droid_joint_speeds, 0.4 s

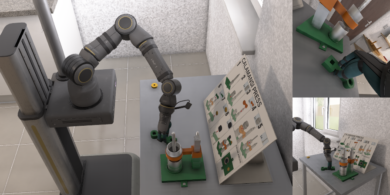R joints 138 -67 114 111 32 48 83, 393 -183 840, 0 0 -100, -46 -89 0, 11, tips 13 27 106, 19 51 107, 3 50 107. Torso joints 559. Base. Camera 383 -985 1896, -4 70 -71, 100 -1 -8

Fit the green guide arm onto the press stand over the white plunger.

[0.01, 0.25, -0.35, -0.40, -0.27, 0.38, -0.26, 1.00, 0.000, 0.000, 0.000, 0.000, 0.000, 0.000, 0.000, 0.000, 0.000, 0.000, 0.000, 0.000, 0.000]
